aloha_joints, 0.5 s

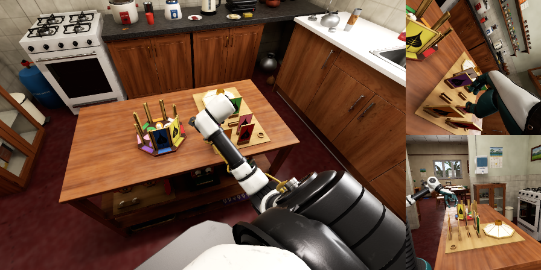R joints 9 21 108 -11 -82 14, 460 -427 996, -3 -38 -93, 94 -32 10, 24, tips 15 28 124, 24 66 125, 6 66 125, -10 41 66, -21 39 59. Torso joints 444. Base. Head -35 50. Camera 54 -49 1542, 52 -37 -77, -58 -82 0
[0.150, 0.373, 1.892, -0.188, -1.433, 0.242, 0.24, 0.015, 0.028, 0.124, 0.024, 0.066, 0.125, 0.006, 0.066, 0.125, -0.010, 0.041, 0.066, -0.021, 0.039, 0.059, 0.444, 0.000, 0.000, 0.000, -0.615, 0.874]

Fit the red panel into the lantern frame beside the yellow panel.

[-0.032, 0.602, 1.874, -0.284, -1.376, 0.267, 0.25, 0.015, 0.027, 0.124, 0.024, 0.066, 0.125, 0.006, 0.067, 0.125, -0.010, 0.041, 0.065, -0.021, 0.039, 0.060, 0.444, 0.000, 0.000, 0.000, -0.615, 0.874]
